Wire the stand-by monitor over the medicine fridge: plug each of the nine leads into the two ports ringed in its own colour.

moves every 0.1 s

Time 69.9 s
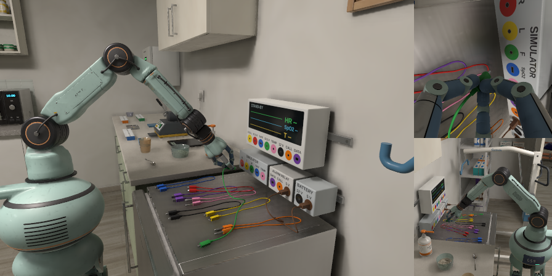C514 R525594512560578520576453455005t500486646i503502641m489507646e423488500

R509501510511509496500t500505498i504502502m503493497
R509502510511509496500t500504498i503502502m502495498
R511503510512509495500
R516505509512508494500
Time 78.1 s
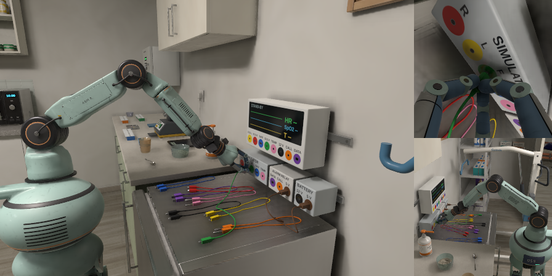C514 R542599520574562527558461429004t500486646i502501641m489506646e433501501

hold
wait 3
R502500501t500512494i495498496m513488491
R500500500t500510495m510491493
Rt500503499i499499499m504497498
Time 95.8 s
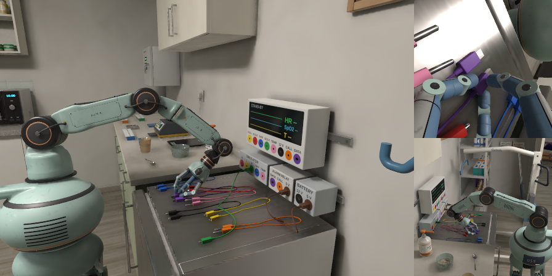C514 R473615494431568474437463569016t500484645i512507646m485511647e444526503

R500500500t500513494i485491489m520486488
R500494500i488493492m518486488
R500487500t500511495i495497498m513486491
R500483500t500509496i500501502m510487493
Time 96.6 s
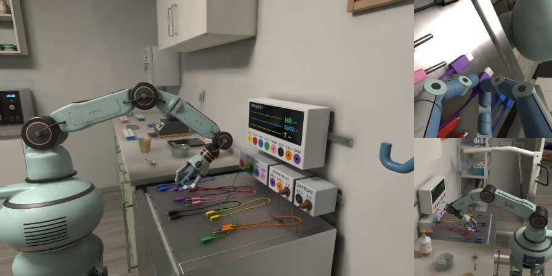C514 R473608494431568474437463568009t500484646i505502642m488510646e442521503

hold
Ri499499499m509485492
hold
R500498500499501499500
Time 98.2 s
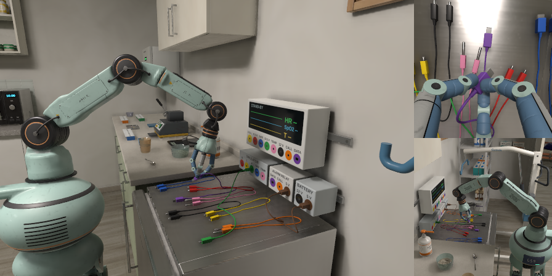C514 R492594490472595489507513599008t500484646i504502641m487509647e431496495

R522497495500529483500t500508497i502502502m506490496
R523497494502530483500
R523498494504531483500t500508496i501501501m507489495
R524498494505532484500
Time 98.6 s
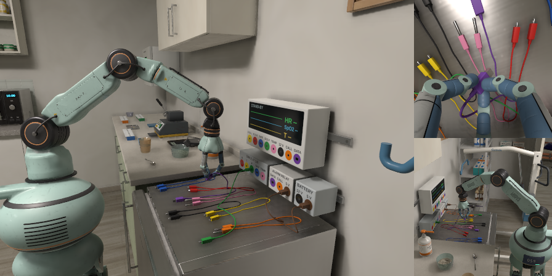C514 R503593487496600499556503583010t500484646i506503643m486510647e428492492

R523498495507532485500t500510495i498499498m509488493
R523500495509531486500t500511495i496498497m511486492
R523500494510531486500t500512494i495497496m513485490
R523501495512531487500t500513493i494496496m514484489
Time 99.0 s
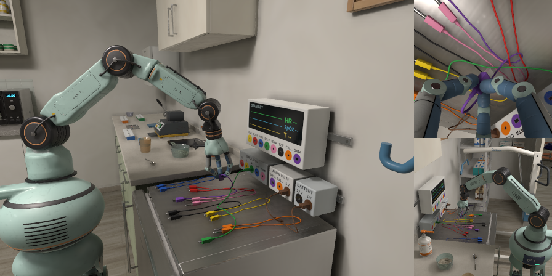C514 R514592485519598508586479546008t500484646i503502640m486509647e427490488

R522501495513529488500t500515493i495497497m516483488
R520502495514526490500t500515492
R516502497513521492500
R514502497511518493500i497498498
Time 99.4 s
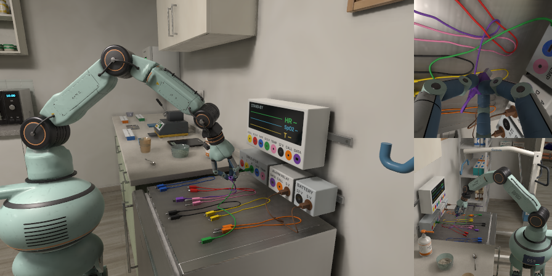C514 R524593484538591515592461503006t500485646i501501639m486509647e427490485

R516502497514520492500t500513494i500499500m513484490
R520503496518523491500t500510495i503501502m510486492
R522504496520524492500t500511494i502501501m511485491
R522504496521522492500t500513493i500499500m513484490
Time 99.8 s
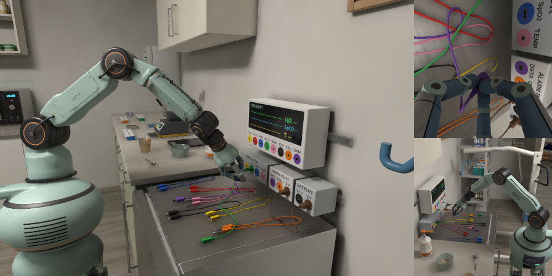C514 R532594482554582521581456463008t500484646i503502640m486509647e429493482

R523505497521520492500t500514493i496498498m515483489
R524505498521519492500t500515492i494497496m515482488
R525507501519515493500
R525509503515510493500i496498497
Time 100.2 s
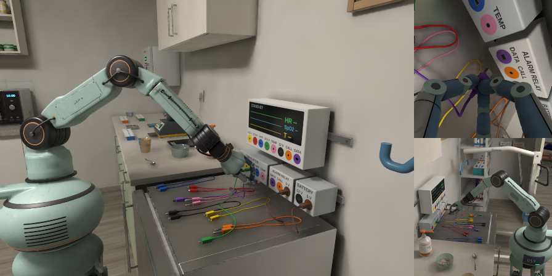C514 R543596481569568526562465430006t500485645i502501639m486509647e434500479

R522509503509505494500
R517508503504502496500
R509505502t500513494i500500501m513484490
Rt500510495i504502503m510485492
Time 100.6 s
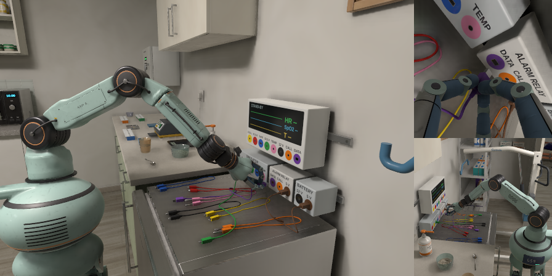C514 R551600482574562528556468424006t500485646i501501639m486509647e438507479

Rt500511495
Rt500512494i503502502
Rt500509495m508489494
Rt500508496i502501501m507491495
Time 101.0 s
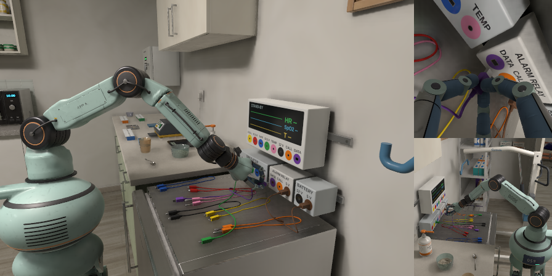C514 R550600482574561528556468424009t500485646i505503642m486509647e438507479

R501500501
R504499502498499501500
R507499504497499501500t500507497
R509499505496499501500
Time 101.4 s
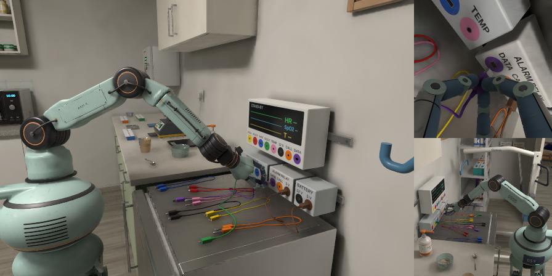C514 R552599483573563527557466425010t500485645i506503642m486510647e439508479

R509499504496499501500
R507499502
R504501500
R503502499
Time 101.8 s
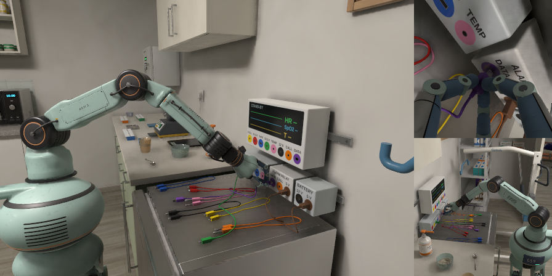C514 R555599484572564526558464427011t500484645i506503642m486510647e440510480

R502502500
R502501500
R502499501500500499500
R501499501502500495500
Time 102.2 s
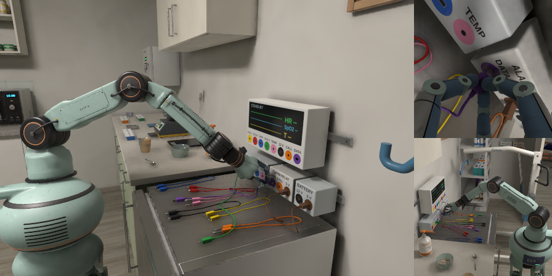C514 R556600484572564526558464427011t500484646i506503642m486510647e440511480

R500500501503500491500
R500500499502500493500
hold
hold
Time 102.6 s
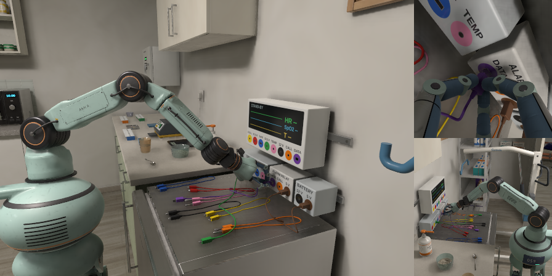C514 R556599484577557528555461426011t500484646i506503642m486510647e440511480

hold
hold
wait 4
R500500501t500509496i499499499m509489494
Rt500510495i497498498m510488493
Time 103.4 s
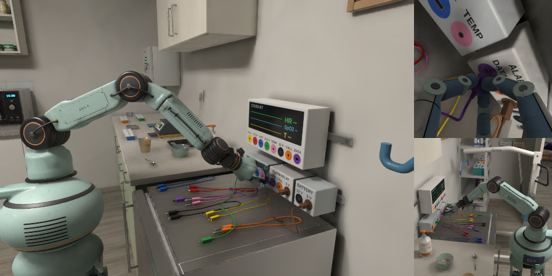C514 R556599484577557528555461426010t500484645i506503642m486510647e440511480

hold
Rm511487493
R502500501
R504500501
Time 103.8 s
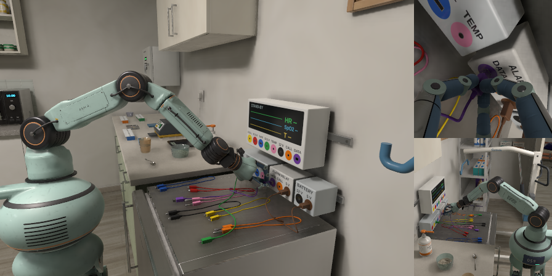C514 R556599484577557528555461426008t500485645i503502641m486510647e440511480

R505500502t500511495i498499499m512486492
R505500502t500513494i496498498m514485490
R505501502t500511495i498499499m513486491
R506501502t500513494i497499498m514484490
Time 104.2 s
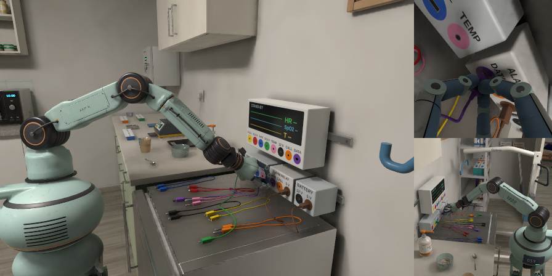C514 R557599485577557528555461426007t500485645i502501640m486509647e441512480

R507501503t500514493i495498497m517483488
R508501504t500517491i493497495m520482485
Rt500519490i492496494m522481483
Rt500520488i490495493m525480481
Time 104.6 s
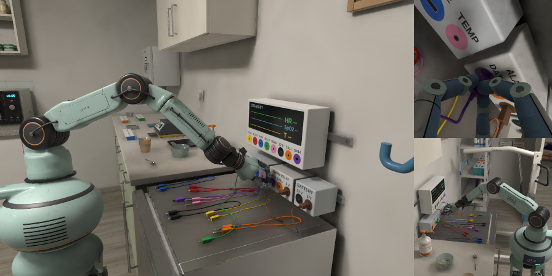C514 R558599485577557528555461426006t500485645i501500639m486509646e441513480

Rt500519489i490495492m527484481
Rt500519490
hold
hold
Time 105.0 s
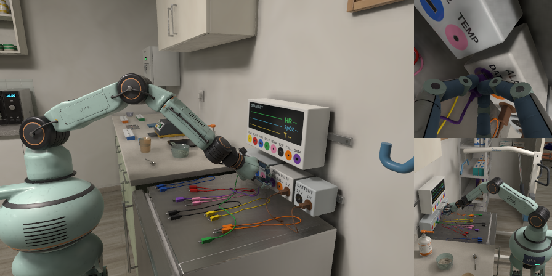C514 R558599485577557528555461426005t500485645i501500639m487509646e441513480

R503501501t500516492i493496495m522485485
R501500500t500511495i495498497m516489490
R501500500t500504498i498499499m506496497
Rt500499500i501500500m499500500
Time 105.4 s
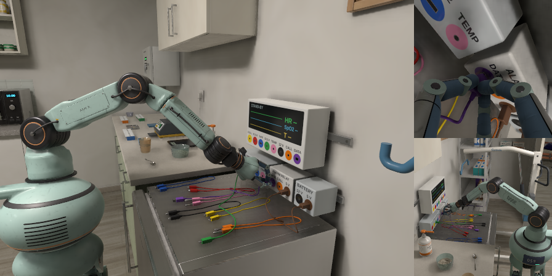C514 R558599485577557528555461426007t500484645i501500639m486510646e441512480

Rt500497500i503502500m497501500
Rt500496500i504503501m496502500
hold
hold
Ri509505504m498500500
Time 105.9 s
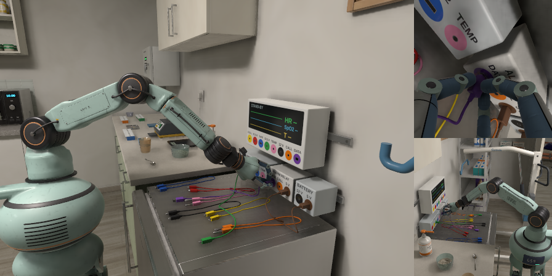C514 R558599485578557528555461426015t500480645i505503640m482512647e441512480

R498501499t500498501i511506505
R492502497499498498500i512507505
R487503494498496497500t500498501i508505504
R490502495499496498500i505503502
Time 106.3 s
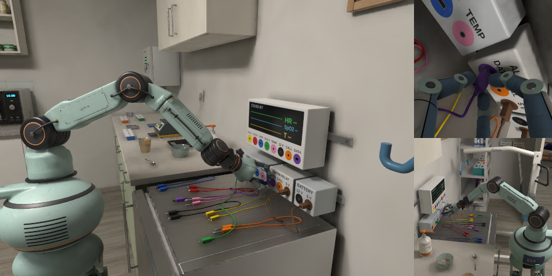C514 R556600484578556529556460427025t500479646i515509644m481512647e440511479

Rm499499500
Ri502501501
Rt500504500i497498501m504497500
hold
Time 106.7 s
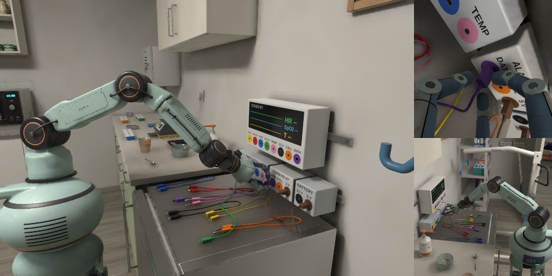C514 R554600483578555530557459429027t500479646i518511647m481511647e440511478

Rt500504500i496497500
Rt500504500i495497500m505497500
Rt500504500i495497500m504498500
Rt500504500i495497500m505498500
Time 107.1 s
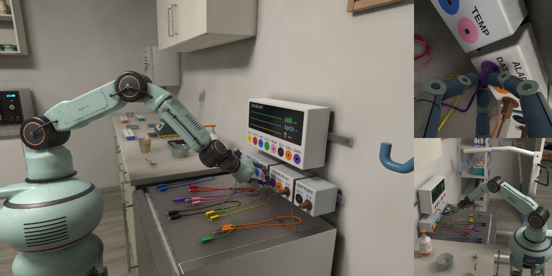C514 R554600483578555530557459429015t500484646i513507647m486508647e440511478

Rt500504501i496498500m505497500
Rt500505500m501500499
Rt500502499i496498498m504497498
Rt500505497i493496496m508495495
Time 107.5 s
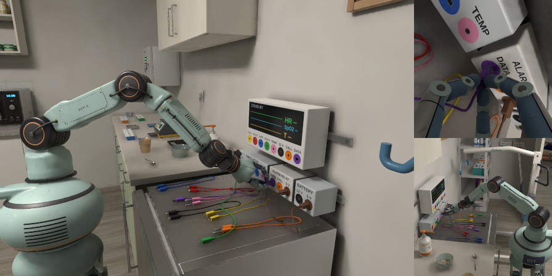C514 R554600483578555530557459429009t500487647i509505647m488507647e440511478

Rt500504497
R502500502t500506497i494497497m509495496
R503499503
hold
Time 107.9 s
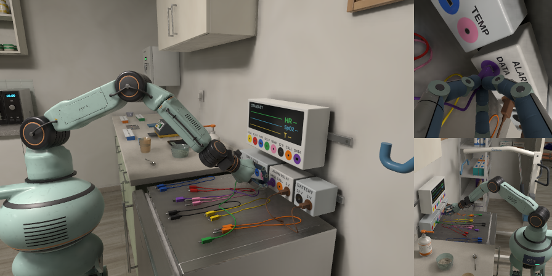C514 R554600483578555530557459429005t500488646i506503645m489505646e440511478

Ri496498498
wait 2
R502500502
R502500501
R505501502
R507501503
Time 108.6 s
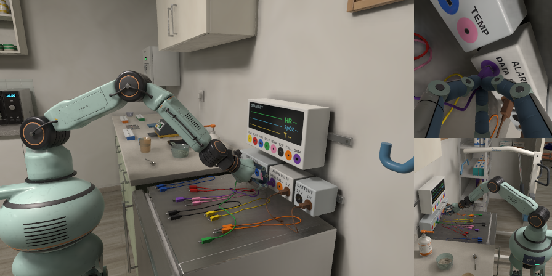C514 R554600483578555530557459429004t500488646i505503644m488505647e440511478

R510501505
R512502505
R509502504
hold
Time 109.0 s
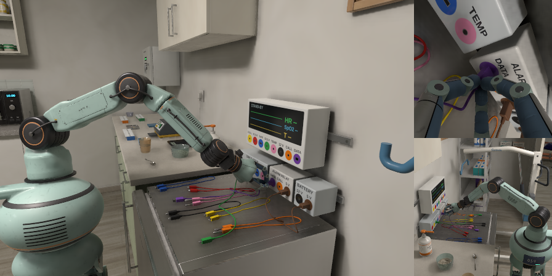C514 R555600483577556530557459429005t500487646i505502644m488504646e441512478

hold
R504501502500500500500
R500500500t500505498
R500500500t500501499i501501500m505500498
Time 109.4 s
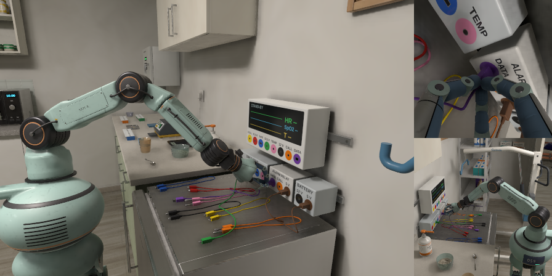C514 R555600483577556530558459429004t500488646i505503645m489505647e440511478

Rt500494500i509505501m497504499
Rt500490501i514508502m492507500
Rt500489501i513508502m491507500
Rt500493501m492505501
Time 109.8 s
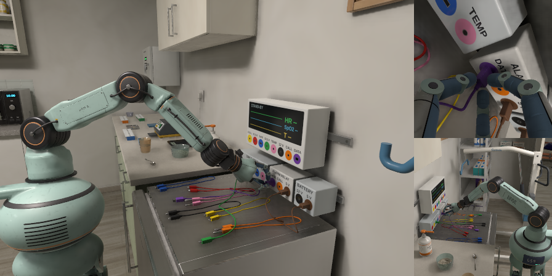C514 R555600484577556530557459429023t500479647i516509646m484510646e440511478

Rm496502501
Ri502501500
R499499499
R496492498t500501500
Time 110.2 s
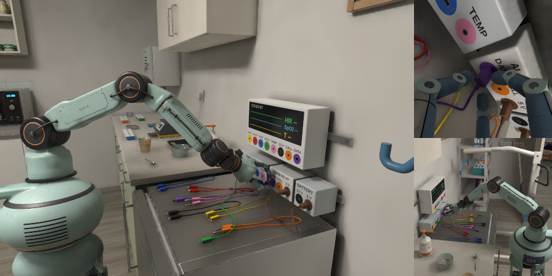C514 R555600483577556530557459429031t500476647i519511646m480512647e440511478

R492485497499500501500i499500500m501499500
R482481494496498503500t500507497i493496497m508495496
R473480492491496505500t500501499i499500500m502499499
R466485496483490507500t500508497i491495496m510495496
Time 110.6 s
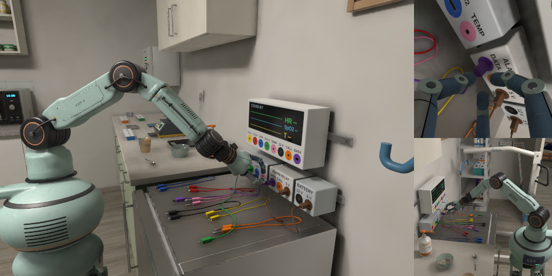C514 R548592481574561529561456434022t500481645i516509645m484509645e435501478

R463492502476484508500t500497501i502501501m498502501
R465496507474480508500t500504499i494496498m506497498
R468498509474479508500t500496502i504502502m495502502
R470500510476478508500m496502502
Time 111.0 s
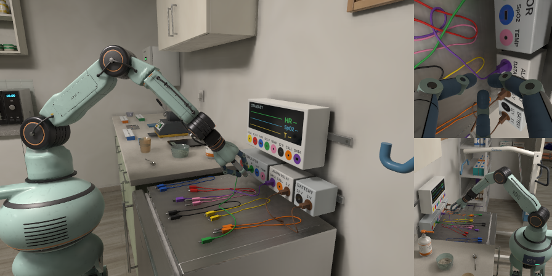C514 R534590483562575523578447466018t500482645i514508644m486508644e427490483

R471500510478477509500i505503502
R475501509481479508500
R480501508484482507500
R480501508486482508500
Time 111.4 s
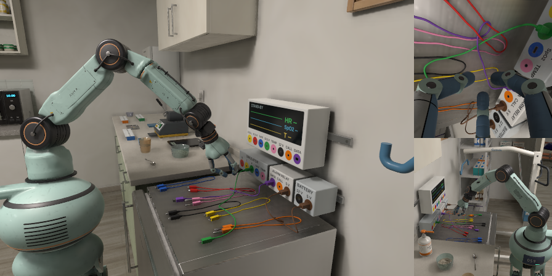C514 R521590487545588514587453513026t500479647i518510646m482510647e423485488

R478500509485480509500
R475501510484476510500
R471501512484472512500
R470501512485470514500
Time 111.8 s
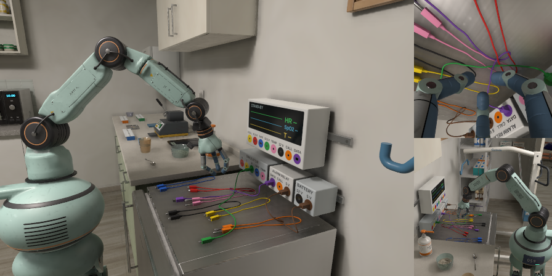C514 R511591491530595508582470548026t500479647i518510646m482510647e420483492

R470502512486470514500
R470503513488470515500
R470503514490470516500
R470503513491470517500
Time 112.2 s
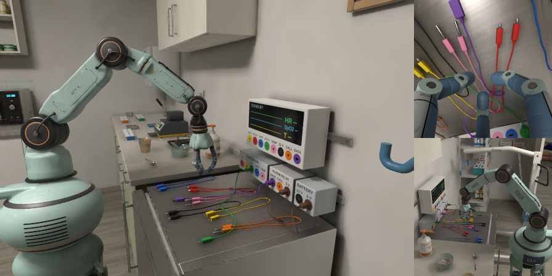C514 R497592496508600497555498583026t500479647i518510646m482510647e419483498

R470503513493470518500
R469503513495470519500
R471504513497471519500
R475504511499475517500
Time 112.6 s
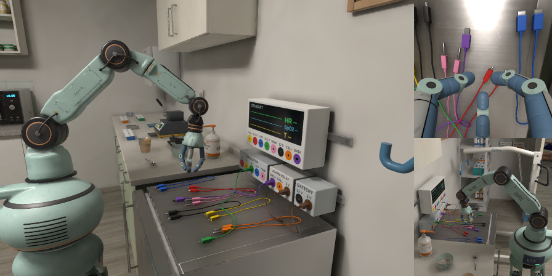C514 R483593501486598486510515598026t500479647i518510646m482510647e420485504

R479503509500480515500
R479503509500482515500
R478504509501481516500
R474506511503477519500
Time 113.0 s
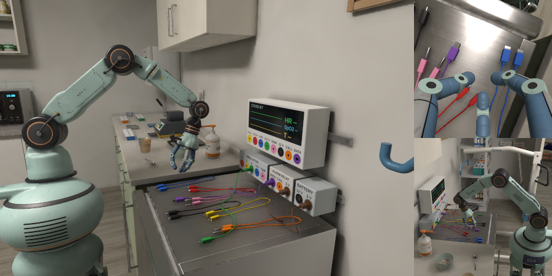C514 R471594505467592478471512595026t500479647i518510646m482510647e421488508

R471507512505474522500
R471509512506475523500
R473512512507476524500
R477517510508479523500
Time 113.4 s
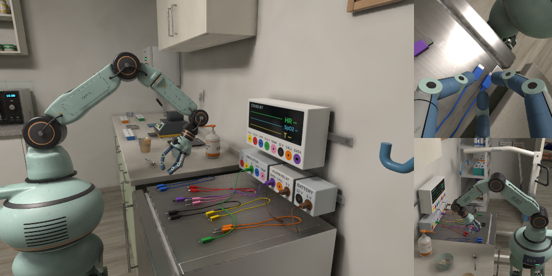C514 R459597510450581470440492579026t500479647i518510646m482511647e424495515

R484522507508483520500
R491525504507487515500
R497524501505492510500
R500515500503496505500
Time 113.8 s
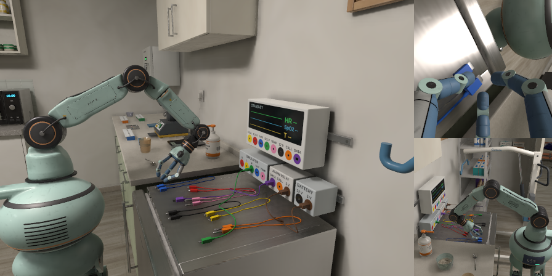C514 R453607512437569464428465560026t500479647i518510646m482511647e431506519

hold
hold
hold
R497503504501504496500t500502499i498499499m503499499
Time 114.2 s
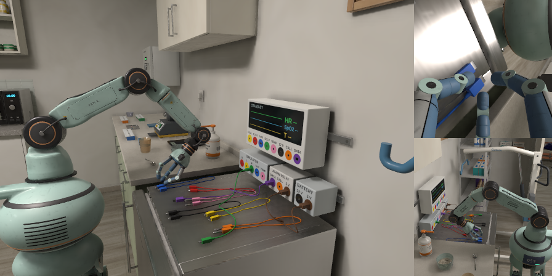C514 R453609512436568464428463559026t500479647i518510646m482511647e431508519

R493507508503507492500t500507497i492495496m509495496
R493509507503507493500t500503499i497498499m503498499
R497509503502504496500t500506498i492495497m508495496
R500506500501502498500t500496502i504502502m496502502
